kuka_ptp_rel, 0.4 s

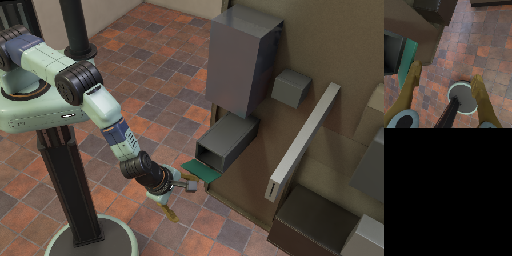R joints -36 80 67 59 32 -53, 326 326 963, -8 51 -86, 60 -66 -45, 100. Torso joints 940. Camera 834 160 1739, -67 24 -70, 30 95 4

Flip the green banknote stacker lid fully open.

PTP_REL {A1 0.95, A2 14.80, A3 -17.90, A4 -0.29, A5 4.33, A6 0.71}
GRIP(100.0)
